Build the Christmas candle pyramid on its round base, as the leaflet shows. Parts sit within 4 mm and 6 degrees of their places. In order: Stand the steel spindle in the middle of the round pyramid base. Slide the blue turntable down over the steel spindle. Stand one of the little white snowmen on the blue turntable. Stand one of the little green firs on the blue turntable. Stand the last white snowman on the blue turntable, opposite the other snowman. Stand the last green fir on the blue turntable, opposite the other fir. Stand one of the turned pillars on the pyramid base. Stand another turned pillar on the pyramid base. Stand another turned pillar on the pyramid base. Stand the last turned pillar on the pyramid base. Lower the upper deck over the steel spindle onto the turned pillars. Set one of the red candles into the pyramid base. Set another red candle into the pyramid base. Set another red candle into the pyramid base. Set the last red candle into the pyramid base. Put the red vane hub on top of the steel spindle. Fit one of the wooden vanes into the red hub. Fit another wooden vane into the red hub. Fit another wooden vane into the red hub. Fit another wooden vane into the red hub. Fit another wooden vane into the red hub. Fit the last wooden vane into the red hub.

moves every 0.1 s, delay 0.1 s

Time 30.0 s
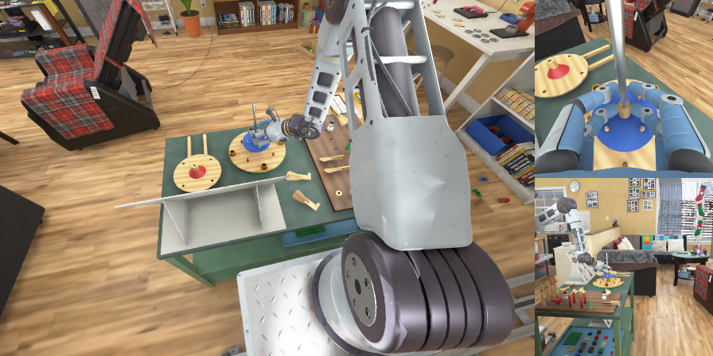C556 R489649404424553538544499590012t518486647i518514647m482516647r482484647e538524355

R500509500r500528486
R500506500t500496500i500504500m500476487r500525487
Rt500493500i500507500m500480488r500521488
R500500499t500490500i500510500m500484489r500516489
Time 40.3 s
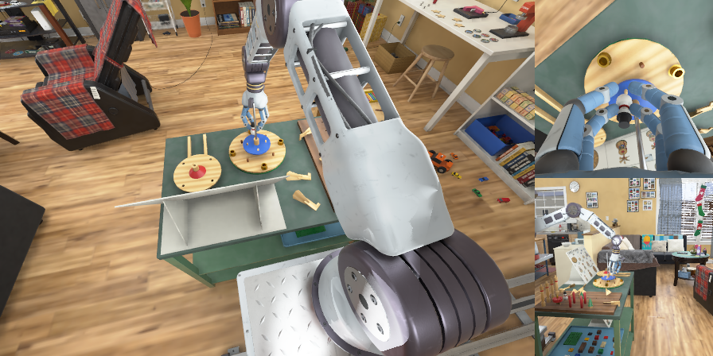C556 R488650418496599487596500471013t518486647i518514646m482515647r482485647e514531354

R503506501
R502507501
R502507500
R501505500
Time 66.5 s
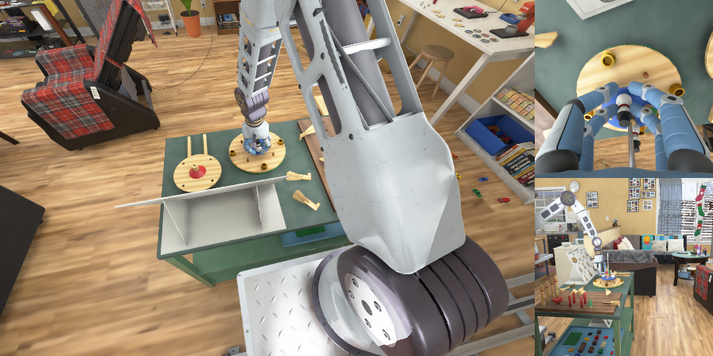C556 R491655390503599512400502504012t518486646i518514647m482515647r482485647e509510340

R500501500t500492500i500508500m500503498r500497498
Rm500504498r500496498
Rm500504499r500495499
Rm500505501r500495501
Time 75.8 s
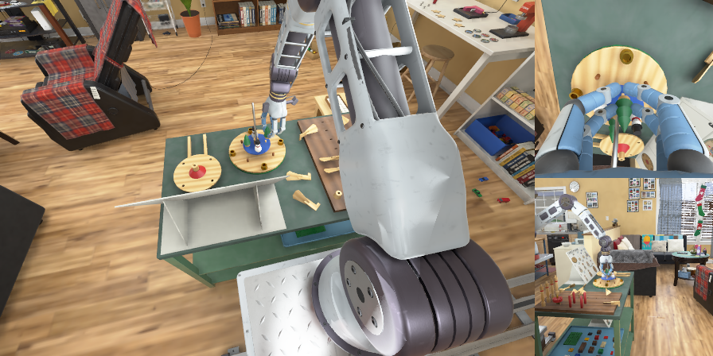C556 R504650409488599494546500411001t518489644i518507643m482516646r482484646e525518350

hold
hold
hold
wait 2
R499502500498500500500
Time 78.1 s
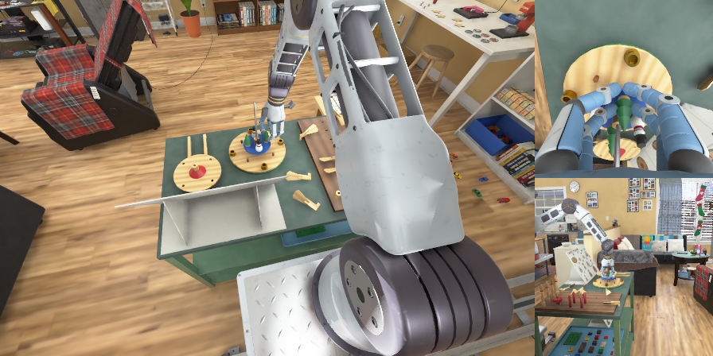C556 R503656410487599489554497416001t518489644i518507643m482516646r482484646e524525354

Rt500492502i500511503m500501500r500499500
Rt500489502i500515503m500506500r500494500
Rt500491501i500513502m500506500r500494500
Rt500495501m500506500r500494500
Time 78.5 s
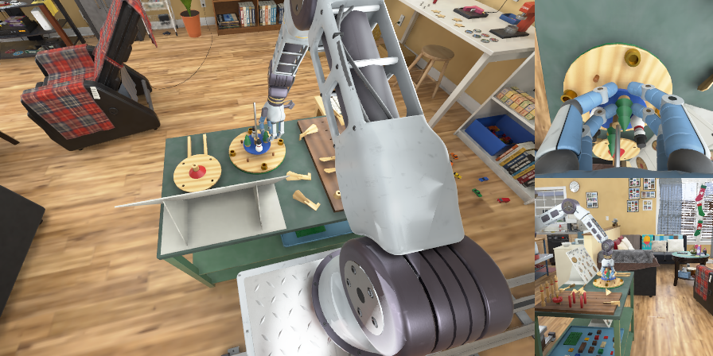C556 R503656410487599489554498416017t518482646i518516646m482518646r482482646e524525354

Rm500503500r500497500
Ri500501500m500501500r500499500
hold
hold
R500498500
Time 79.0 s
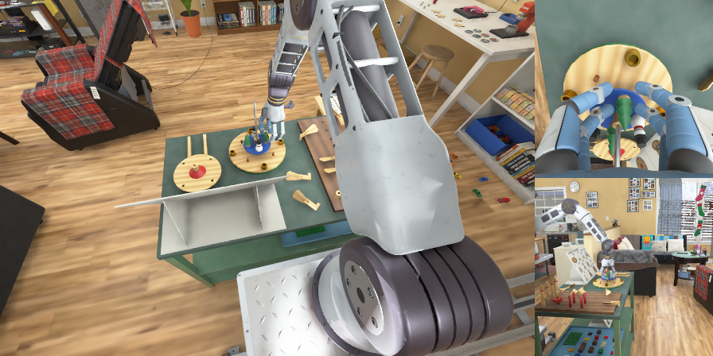C556 R503656410487599489554498416030t518477647i518523646m482523646r482477646e524525354

R500495500
R502489501
R503481501t500498500i500502500m500501500r500499500
R506471499500501500500m500502500
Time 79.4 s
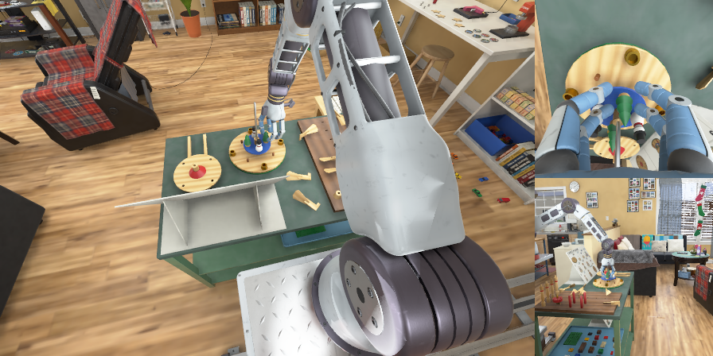C556 R503655410487599489554498416030t518477647i518523646m482523646r482477646e525523353

R509464497499503501500
R514460491499506501500r500499500
R520460485499508501500
R528466477500509501500
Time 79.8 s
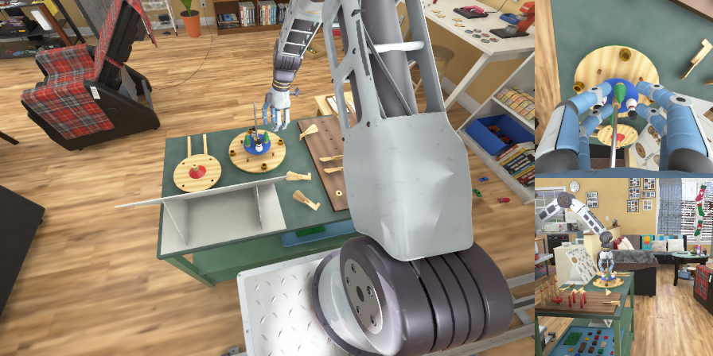C556 R507642409486598489551498414033t518475647i518525646m482525646r482476646e528512347

R535477471500509502500
R540486465499510502500
R544494462499511501500
R546498461499510501500
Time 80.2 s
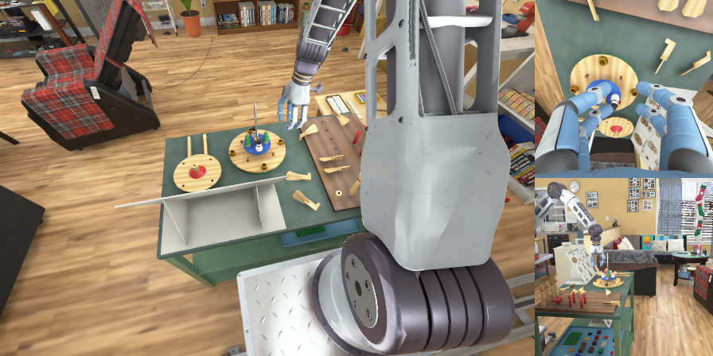C556 R522628396482598492537499407034t518475647i518525646m482525646r482475646e538498337

R546500460499510501500
R546500460500510501500
R546500460500510501500
R546501460499510502500
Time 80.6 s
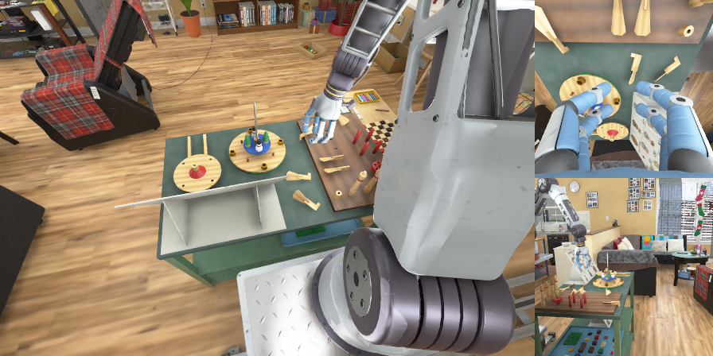C556 R539628381479598494523499403034t518475647i518525646m482525646r482475646e550489327

R545501460499510502500
R545501461500509501500
R543503463500509500500
R537504468500508500500
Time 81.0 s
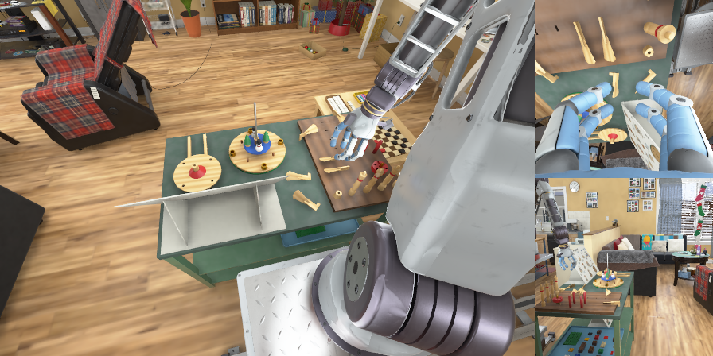C556 R562628361475597498506500400034t518475647i518525646m482525646r482475646e563484319

R528503475500506501500
R518502484499504500500
R509501492499502500500
R504501498
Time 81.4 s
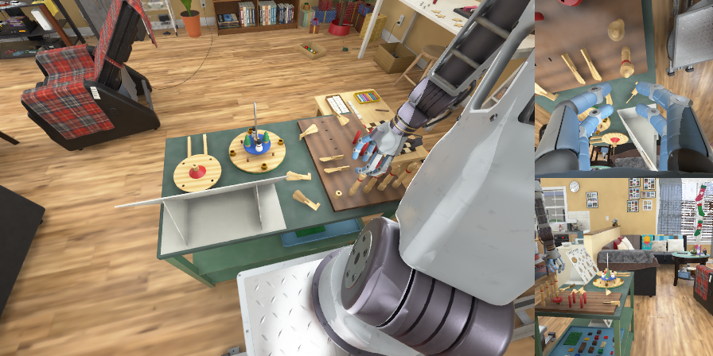C556 R574629351474597501497500400034t518475647i518525646m482525646r482475646e571483313

hold
hold
R499500500
hold
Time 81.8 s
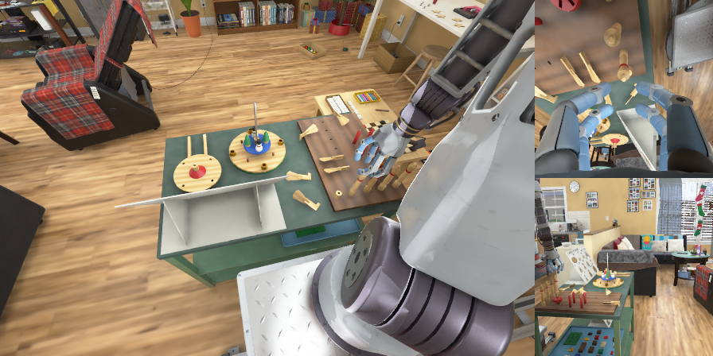C556 R575629350474597501496500400034t518475647i518525646m482525646r482475646e572484313

hold
hold
R500503500
R500508499
R499516499
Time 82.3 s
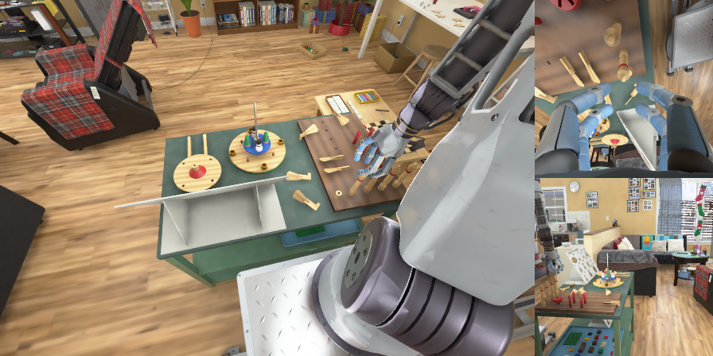C556 R575630350474597501496500400034t518475647i518525646m482525646r482475646e572484313

R498522499
R499524500
R500522500t500502500i500499500m500499500r500501500
R500517500t500505500i500495500m500496500r500504500
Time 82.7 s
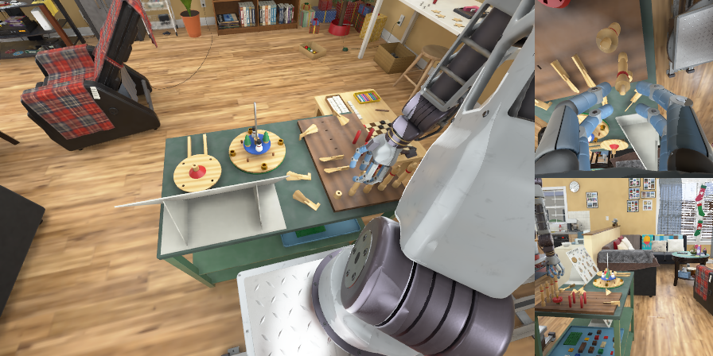C556 R575638349474597500496499400034t518475647i518525646m482525646r482475646e576489319

R500510500
R500504500i500496500m500496500r500504500
Rt500503499i500497499m500497499r500503499
Rt500507498i500492498m500492498r500508498
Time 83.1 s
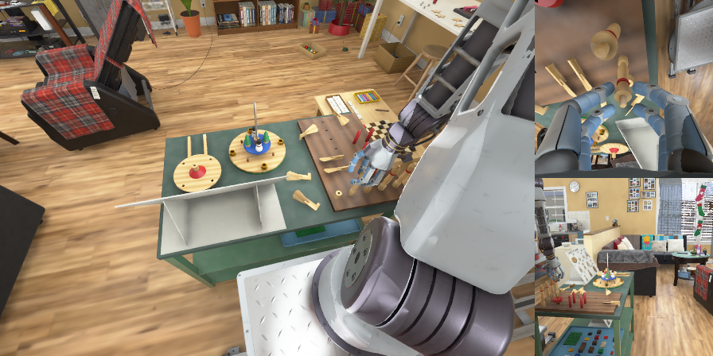C556 R575643349474597501496500400024t518480647i518520646m482521646r482479646e578493323

Rt500502500i500498500m500498500r500502500
Rt500503501i500497501m500498501r500503501
Rt500498501i500503501m500498502r500502502
Rm500497501r500503501
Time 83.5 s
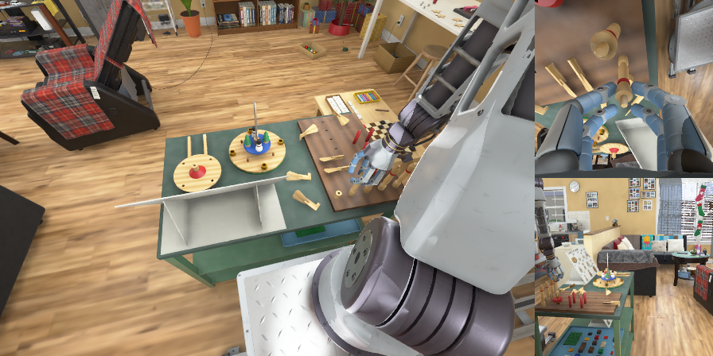C556 R575643349474597501496500400017t518484647i518517646m482518646r482483646e578493323

Rm500495500r500505500
Ri500501500m500494500r500506500
Rm500494500r500506500
Rm500495500r500506500
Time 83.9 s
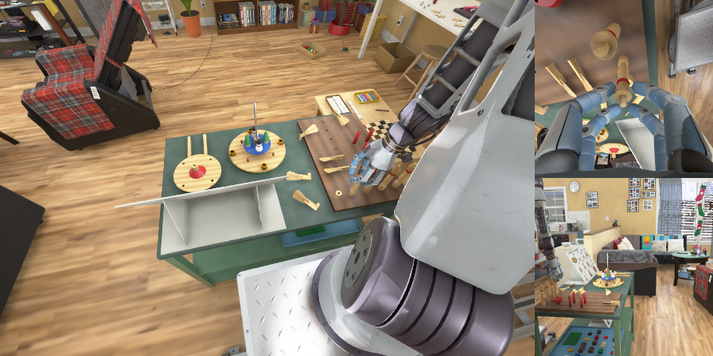C556 R575643349474597501496500400022t518482647i518520647m482512647r482489647e578493323

Rm500494500r500506500
Rm500494500r500505500
Rt500506498i500493498m500494497r500506497
Rt500502500i500499500m500497499r500503499
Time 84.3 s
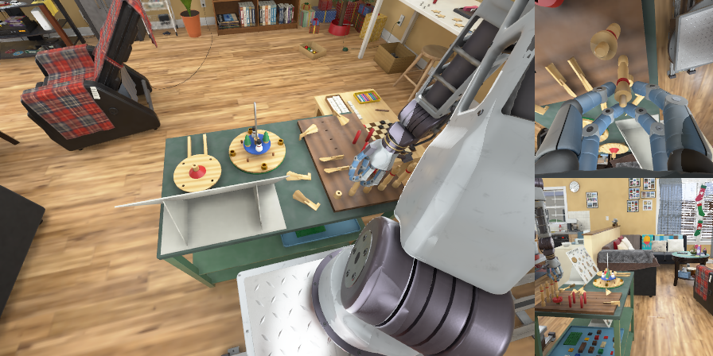C556 R575643349474597501496500400021t518482647i518519647m482507648r482493648e578493323

Rt500504500i500496500r500502499
Rt500502499i500497499m500494498r500506498
Rt500506497i500490496m500488494r500512494
Rt500510496i500485494m500482491r500518491
Rt500510496i500485494
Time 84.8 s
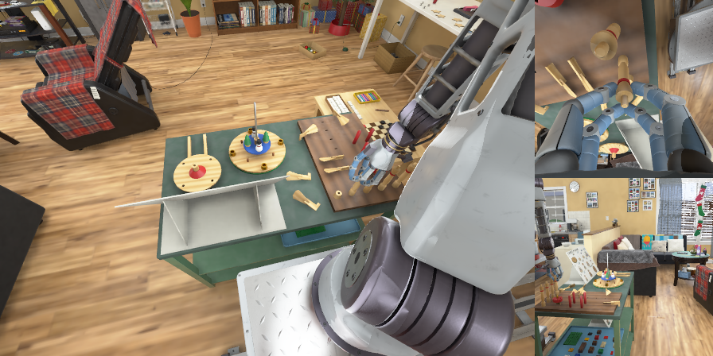C556 R575643349474597501496500400014t518486646i518516646m482506647r482495647e578493323

Rr500518491
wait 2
R500499500
R500497500
R500492500
R500487500
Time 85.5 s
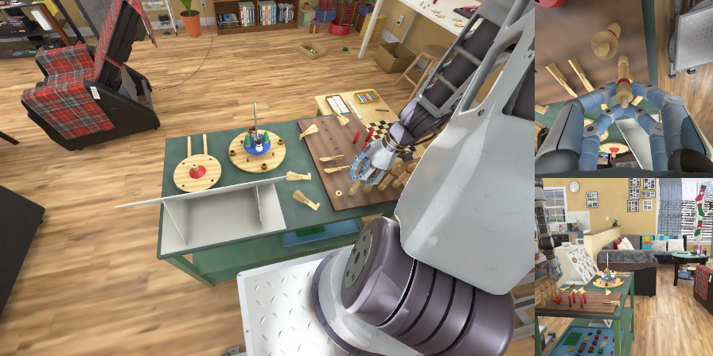C556 R575642349474597501496500400013t518486646i518515645m482506646r482495646e577492323

R500482501
R501478505500498500500
R504476515500492500500
R507477527500487500500
